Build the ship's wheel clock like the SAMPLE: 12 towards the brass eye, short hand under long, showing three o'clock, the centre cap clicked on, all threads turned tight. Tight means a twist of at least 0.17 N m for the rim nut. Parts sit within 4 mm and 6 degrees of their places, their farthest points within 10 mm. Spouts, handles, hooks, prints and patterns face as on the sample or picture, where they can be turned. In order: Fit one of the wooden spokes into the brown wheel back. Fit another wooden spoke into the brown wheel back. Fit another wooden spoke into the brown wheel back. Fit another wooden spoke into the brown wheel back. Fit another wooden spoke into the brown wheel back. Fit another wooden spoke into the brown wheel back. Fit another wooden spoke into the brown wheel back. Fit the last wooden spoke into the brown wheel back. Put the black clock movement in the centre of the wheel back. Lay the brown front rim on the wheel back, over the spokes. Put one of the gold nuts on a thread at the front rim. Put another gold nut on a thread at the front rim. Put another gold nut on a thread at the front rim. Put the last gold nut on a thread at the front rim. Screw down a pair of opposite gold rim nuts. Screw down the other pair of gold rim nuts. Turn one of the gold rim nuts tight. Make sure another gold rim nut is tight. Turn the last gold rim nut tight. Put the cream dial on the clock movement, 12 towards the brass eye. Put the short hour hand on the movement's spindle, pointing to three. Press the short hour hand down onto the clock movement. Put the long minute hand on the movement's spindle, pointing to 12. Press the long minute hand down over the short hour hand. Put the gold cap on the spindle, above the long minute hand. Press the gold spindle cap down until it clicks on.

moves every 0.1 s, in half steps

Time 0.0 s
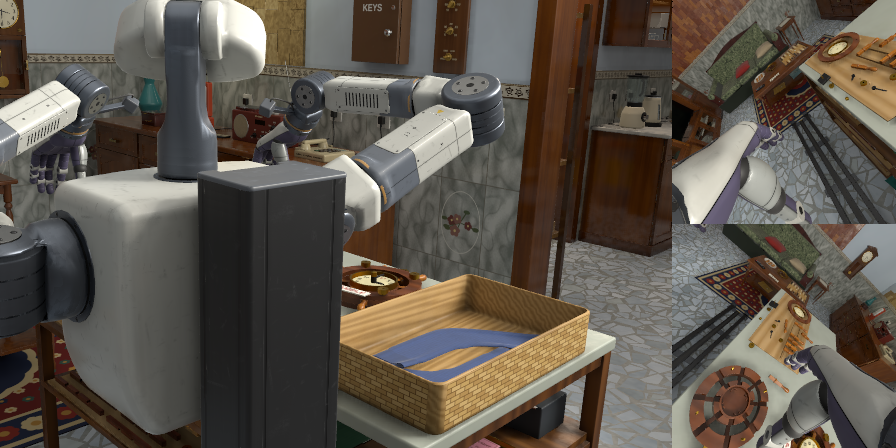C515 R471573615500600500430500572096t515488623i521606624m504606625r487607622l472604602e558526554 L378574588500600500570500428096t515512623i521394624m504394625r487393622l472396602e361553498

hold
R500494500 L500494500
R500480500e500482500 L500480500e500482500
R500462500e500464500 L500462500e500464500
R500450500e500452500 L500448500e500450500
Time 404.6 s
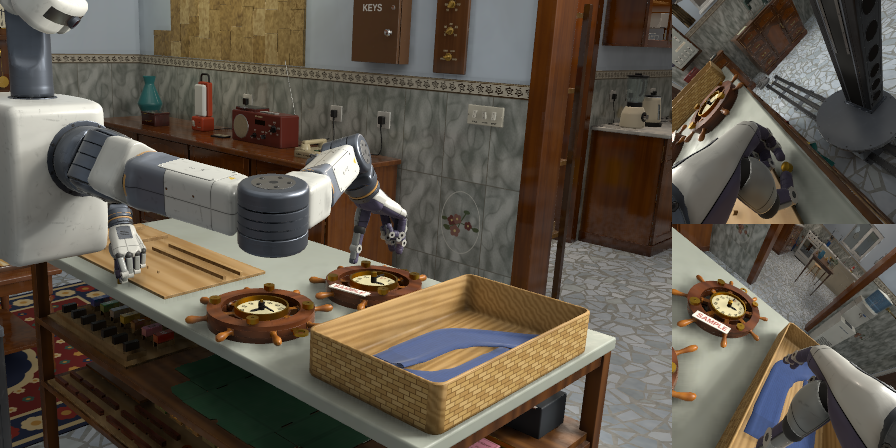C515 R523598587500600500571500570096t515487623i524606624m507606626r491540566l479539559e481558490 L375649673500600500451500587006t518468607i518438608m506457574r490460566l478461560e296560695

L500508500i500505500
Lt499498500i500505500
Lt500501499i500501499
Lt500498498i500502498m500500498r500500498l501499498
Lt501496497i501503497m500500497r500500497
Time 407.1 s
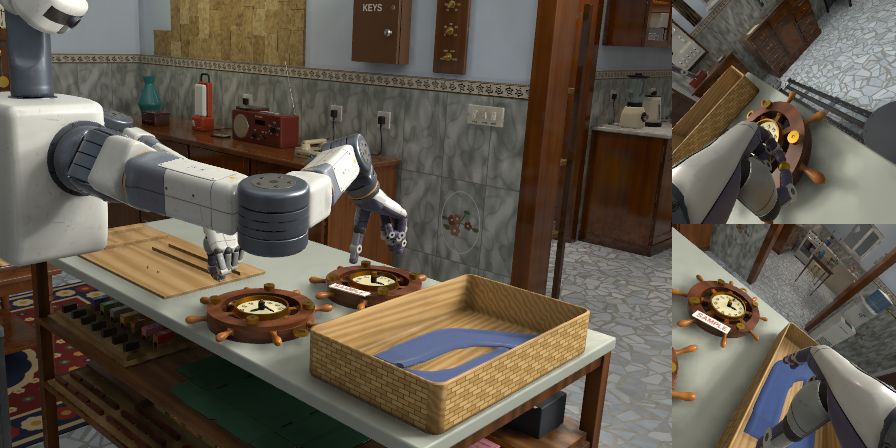C515 R523598587500600500571500570096t515487623i524606624m507606626r491540566l479539559e482558490 L442632633500600500451500587003t518466606i518442608m507455562r490458556l478458551e367560697

L609498431
L599498438
L584498450
L559502465
L528512484
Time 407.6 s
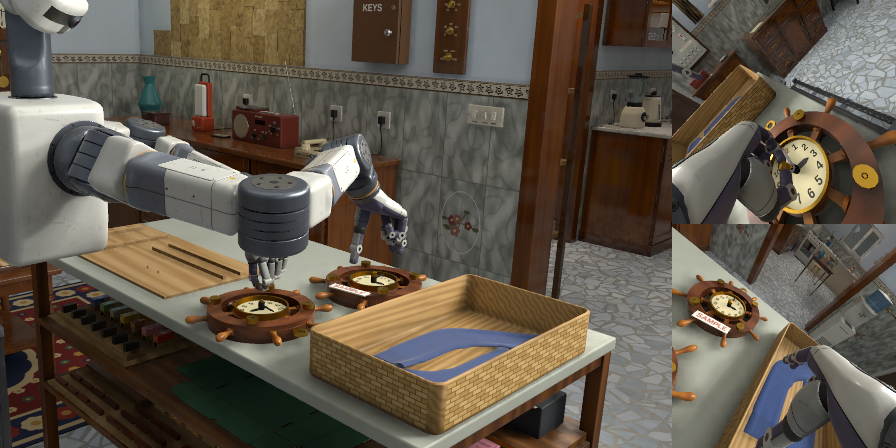C515 R523598587500600500571500570096t515487623i524606624m507606626r491540566l479539559e482558490 L465632619500600500451500587003t518466606i518442608m507455562r490458556l478458551e388564682

L508514496e509500492
Le500498500
hold
hold
hold
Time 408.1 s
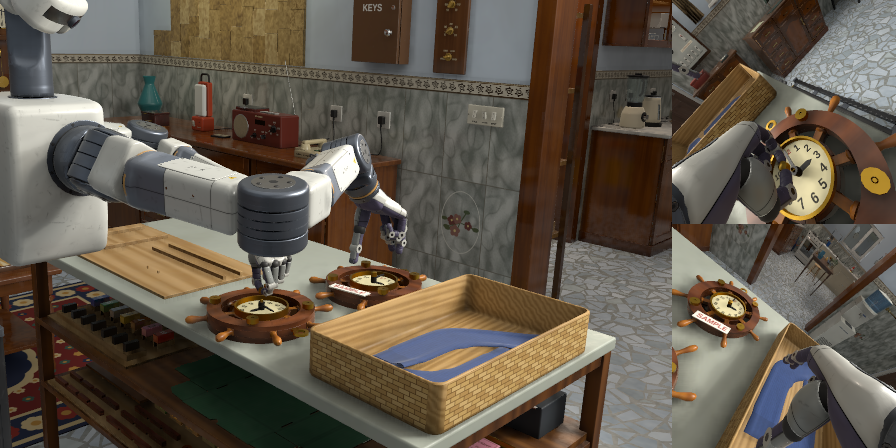C515 R523598587500600500571500570096t515487623i524606624m507606626r491540566l479539559e481558490 L466633619500600500451500587003t518466606i518442608m507455562r490458556l478458551e389564681

L500512500
L498520499t499498499r500499500
L498522499
L500514500
L500510500
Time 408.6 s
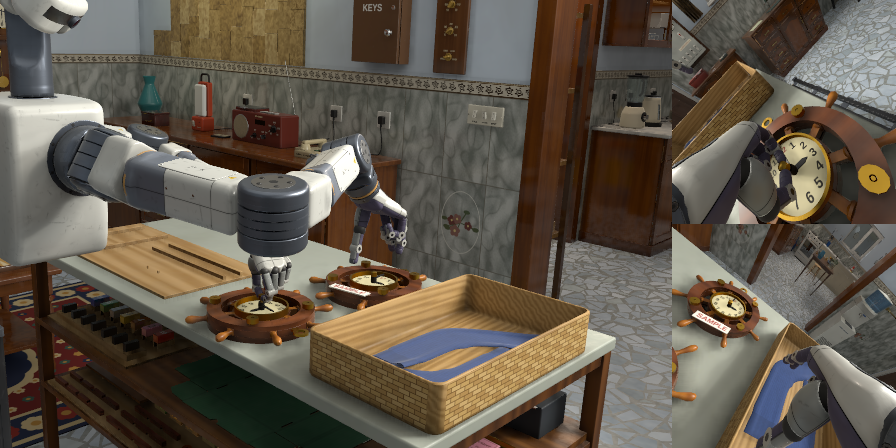C515 R523598587500600500571500570096t515487623i524606624m507606626r491540566l479539559e481558490 L466637619500600500451500587003t518466606i518442608m507455562r490457556l478458551e389567681

L500506500
L500504500
L500502500
hold
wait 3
L500502500
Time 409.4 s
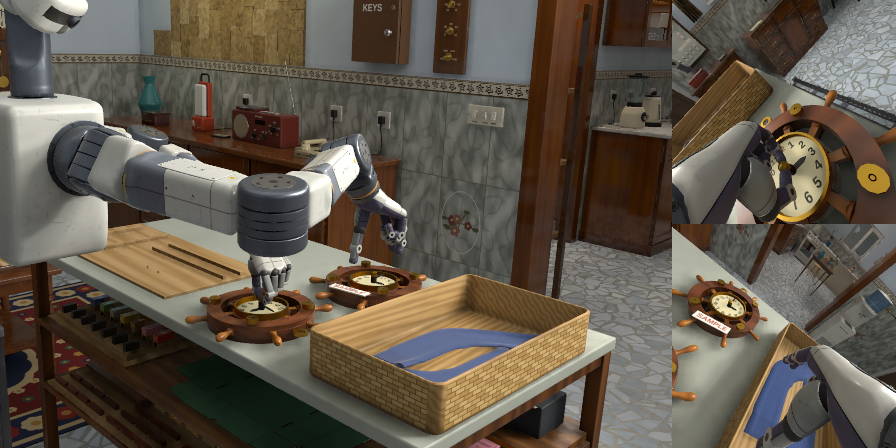C515 R523598587500600500571500570096t515487623i524606624m507606626r491540566l479539559e481558490 L466638619500600500451500587003t518466606i518442608m507455562r490457556l478458551e389567681

hold
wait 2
Li501504498
Lt500499500i500501499
Lt500501500i500499500
Lt500504501i500497500
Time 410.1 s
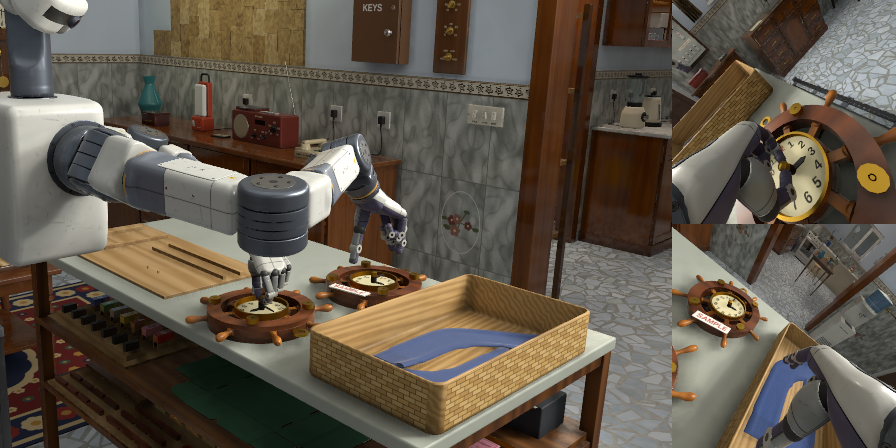C515 R523598587500600500571500570096t515487623i524606624m507606626r491540566l479539559e481558490 L466638619500600500451500587004t518467606i518441608m507455562r490457556l478458551e389568681

Lt500505501i500496500
Lt500503500
Lt500500499i499497500m500501504r500502503l500502503
Lm500502507r500503504l500501503
L500498500m500501508r500502506l501502506
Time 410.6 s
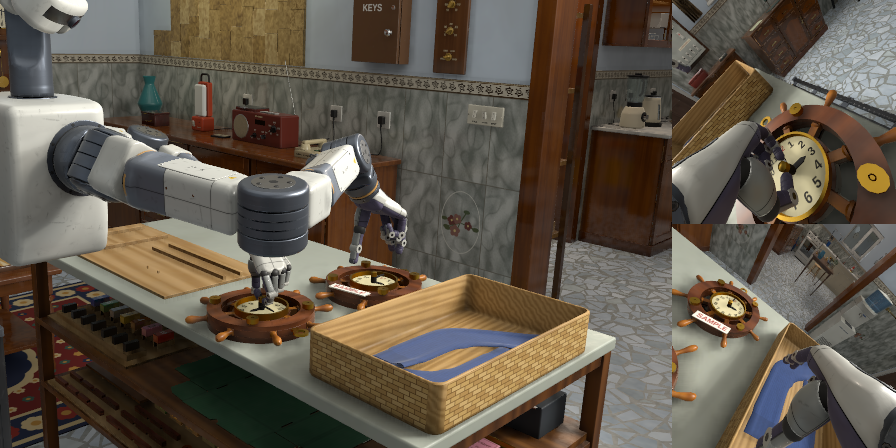C515 R523598587500600500571500570096t515487623i524606624m507606626r491540566l479539559e481558490 L466638619500600500451500587010t518470606i518436608m507456566r490459559l478459553e389568681

L501484498m500500506l500501503
L501472498t500495500i501505500m500500505r500500506l501501505
L500476500
Li501505500
Li500505500
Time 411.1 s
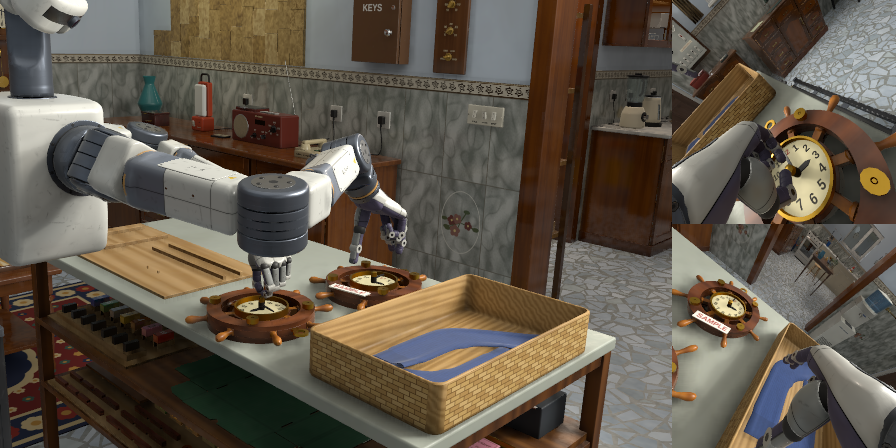C515 R523598587500600500571500570096t515487623i524606624m507606626r491540566l479539559e481558490 L466634618500600500451500587003t518466606i518440608m507457574r490460566l479461559e389565681

Lt500499500i500505500
Lt500498500i501505500
Lt500497500i501505499
Lt500497500
Lt500497500i500502500
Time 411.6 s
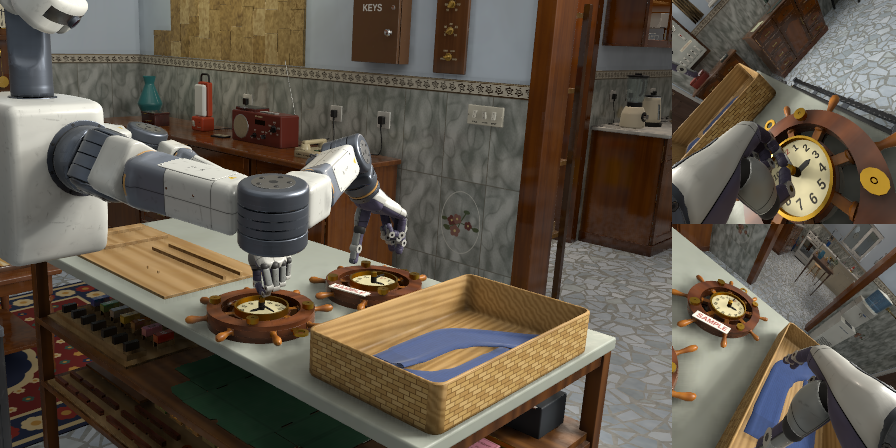C515 R523598587500600500571500570096t515487623i524606624m507606626r491540566l479539559e481558490 L466634619500600500451500587000t518463606i519448608m507457574r490460566l479461559e389565681

L500506500t500496500
L500510500t500496500
L500514500t500500499
L500514500t500498498i500503498m500500499r500500498l500500499
L500518500t501491495i502509495m500500497r500500497l500500498
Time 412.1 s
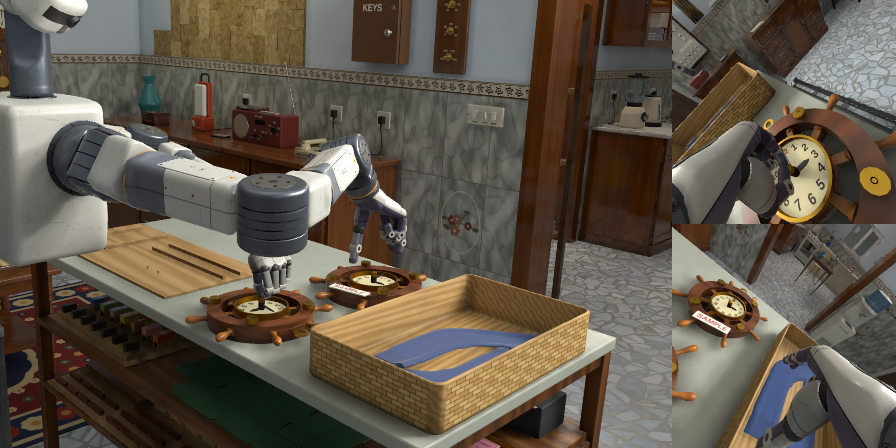C515 R523598587500600500571500570096t515487623i524606624m507606626r491540566l479539559e481558490 L466636618501600500451501587000t517461606i519449607m507457574r490460566l479461559e389567681

L500522500t502484491i503515491r500500497l500500497e504504495
L499526502t503481488i504517488m500500497r500500497
L499530502m500500497r500500497l501499498
L499530502t503481489m500500497r500500497l501499498
Lm500500497r500500497l501499498
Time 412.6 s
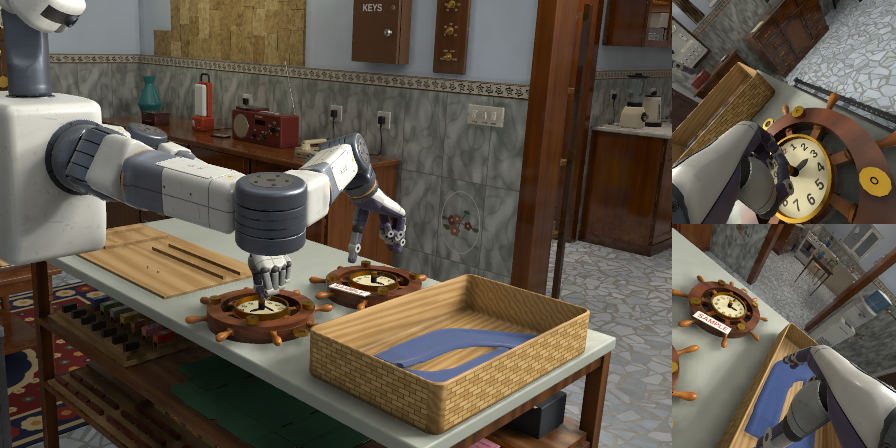C515 R522598587500600500571500570096t515487623i524606624m507606626r491540566l479539559e481557490 L466636618501600499451501587000t517460604i520450605m507457569r490460561l479460555e389566681

Lm500500497l500500498
Lm500500497r500499497l500500498
Lm500500497l500500498
L499532502l500499498
L499536502m500499498r499499499
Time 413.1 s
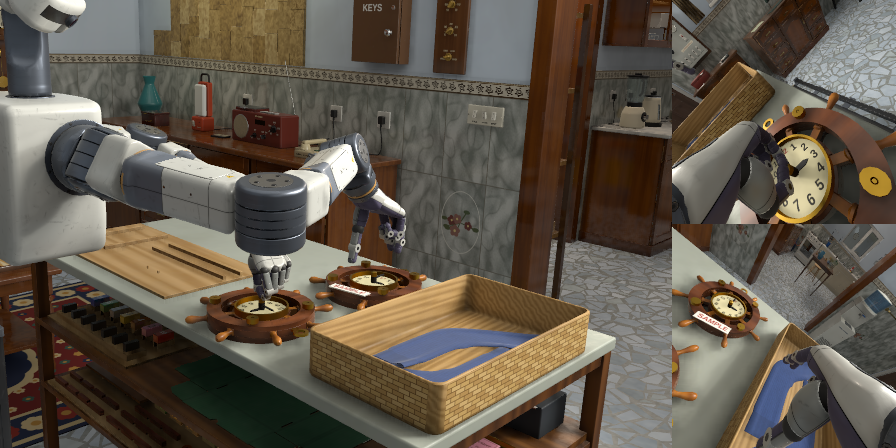C515 R522598587500600500571500570096t515487623i524606624m507606626r491540566l479539559e481557490 L466636618501600499451501587000t517460604i520450605m507457564r490459557l479459552e389567681

L499542502i503516490
L499548502m500499499r500499499l500499499
L499550502r500499499
Lt503481491i503516491
Lr500499499
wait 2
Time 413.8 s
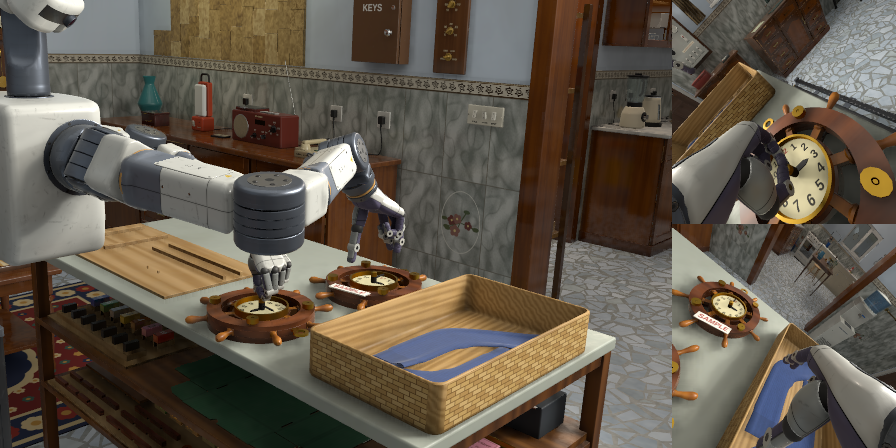C515 R522598587501600500571499570096t515487623i524606624m507606626r491540566l479539559e481557490 L467637618502600499451502587000t518461603i520450604m507455563r490457556l478458551e389567680

L499536502
L499524502
L499512502
L499502502i503515491
L499496502t502487494i502509495m500500502r500501502l500501501
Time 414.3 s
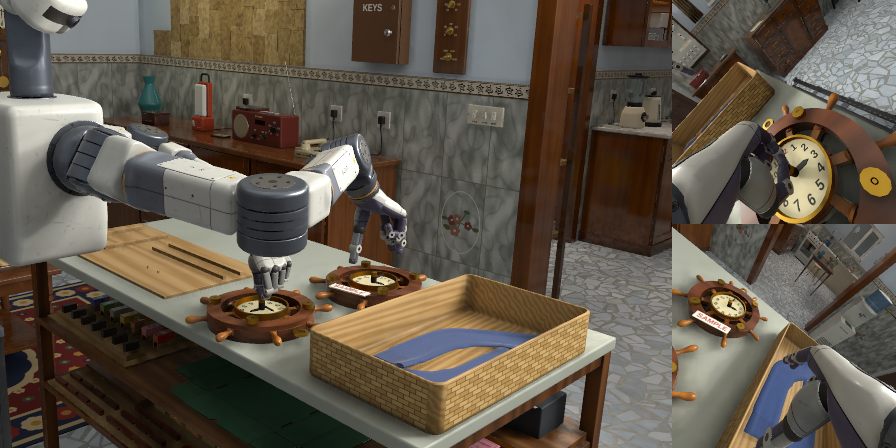C515 R523598587500600500571500570096t515487623i524606624m507606626r491540566l479539559e481558490 L466636618500600500451500587000t517460605i520450607m507455563r490457556l478458551e389567681

L499490502t501497498i500499499m499501507r500501504l501502505
L499476502t499516501i497480501r500502508l501502506
L499460502t498527506i496472506m500501508r500501505l501502507e499470507
L491434508t498525513i495466517m500500505e493454515
L479414519t499527517i498466516m500500504r500500502l500500502e479446526
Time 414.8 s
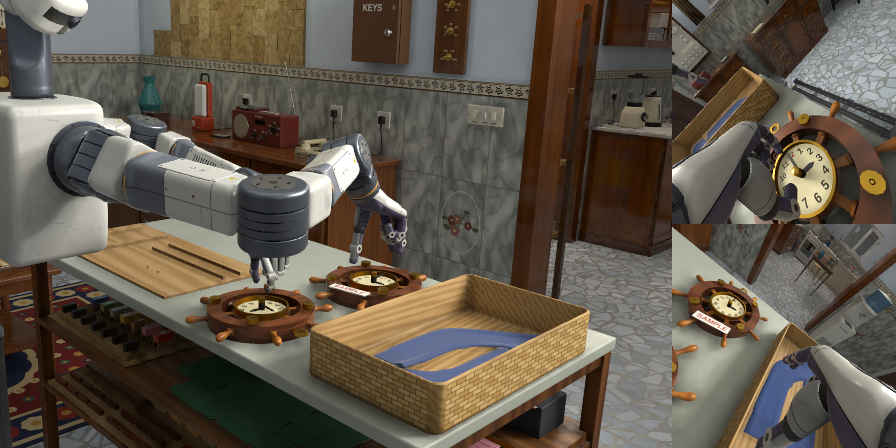C515 R523598587500600500571500570096t515487623i524606624m507606626r491540566l479539559e481558490 L465626619500600500451500587035t515485616i514415621m506457573r490459563l479461559e388561683

L457414537t499529510i500477508l500500501e451444545
L440436552t501522504r500500502
L445460549t500511500i501495499r500500502
L462476534t500504499
L483492515
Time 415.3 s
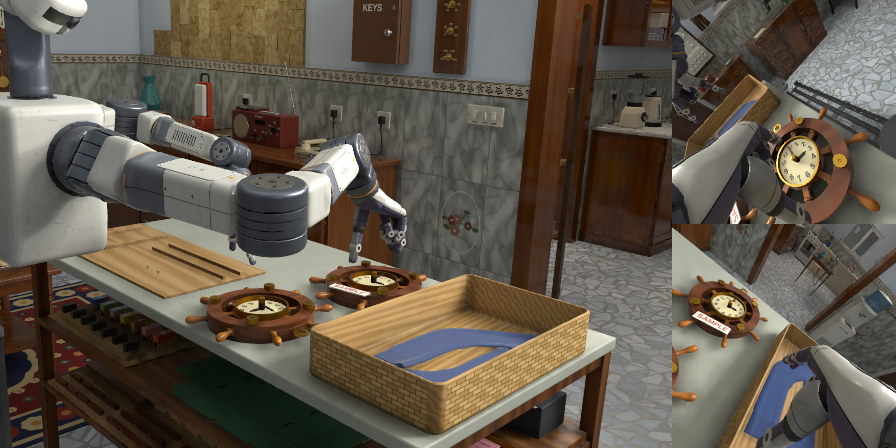C515 R523598587500600500571500570096t515487623i524606624m507606626r491540566l479539559e481558490 L454613629501600500451501587070t515511623i515397625m506457574r490459566l479461560e376552692

hold
hold
L500502500
hold
hold
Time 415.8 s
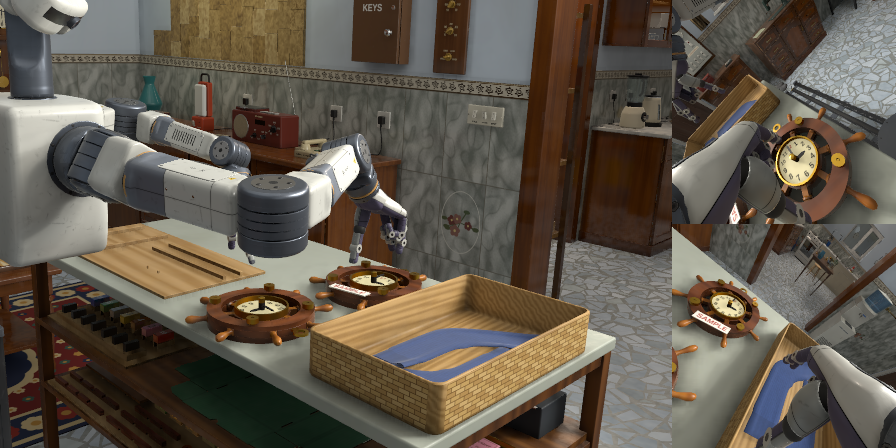C515 R523598587500600500571500570096t515487623i524606624m507606626r491540566l479539559e482558490 L453613629500600500451500587071t515512623i515396624m506457574r490459566l479461560e375552693

hold
hold
hold
hold
hold
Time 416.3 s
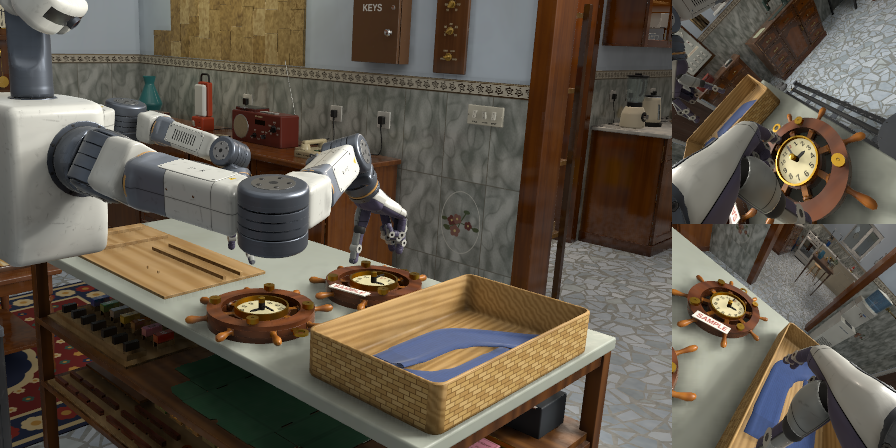C515 R523598587500600500571500570096t515487623i524606624m507606626r491540566l479539559e482558490 L453613629500600500451500587071t515512623i515396624m506457574r490459566l479461560e375552693

hold
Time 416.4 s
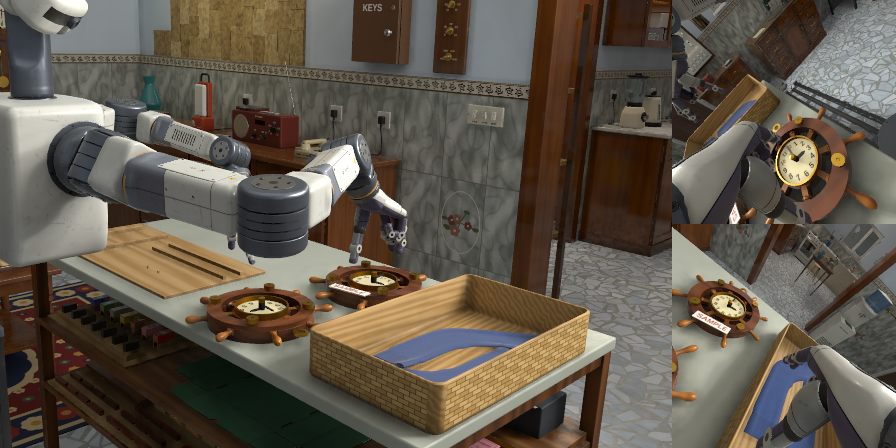C515 R523598587500600500571500570096t515487623i524606624m507606626r491540566l479539559e482558490 L453613629500600500451500587071t515512623i515396624m506457574r490459566l479461560e375552693

hold
hold
hold
hold
hold
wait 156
done
